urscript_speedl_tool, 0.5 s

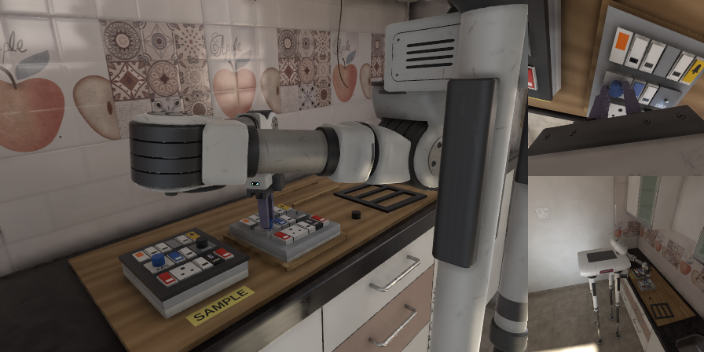R -15 319 753, 0 100 0, 33 0 94, 24. Base. Camera 1219, -2 27 96, 100 7 0

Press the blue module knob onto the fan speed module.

speedl(in_tool([-0.001, 0.001, -0.004, 0.00, 0.00, 0.00]), a=5)
rq_move(233)
set_base([0.000, 0.000, 0.000])
